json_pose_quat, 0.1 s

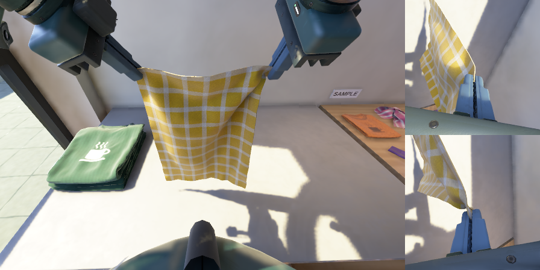R 405 -134 1240, 53 2 -85, 85 9 52, 2. L 397 122 1241, 51 -35 -79, 85 5 53, 2. Base. Head 0 41. Camera 113 0 1339, 75 0 -66, 0 -100 0
{"right": {"position": [0.405, -0.134, 1.240], "rotation": [0.196, 0.648, 0.711, 0.190], "gripper": 0.002}, "left": {"position": [0.397, 0.122, 1.241], "rotation": [0.318, 0.687, 0.650, 0.069], "gripper": 0.002}, "base": [0.000, 0.000, 0.000], "head": [-0.001, 0.722]}

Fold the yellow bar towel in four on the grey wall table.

{"right": {"position": [0.401, -0.135, 1.237], "rotation": [0.196, 0.664, 0.692, 0.205], "gripper": 0.003}, "left": {"position": [0.394, 0.122, 1.243], "rotation": [0.315, 0.691, 0.646, 0.080], "gripper": 0.000}, "head": [-0.001, 0.723]}
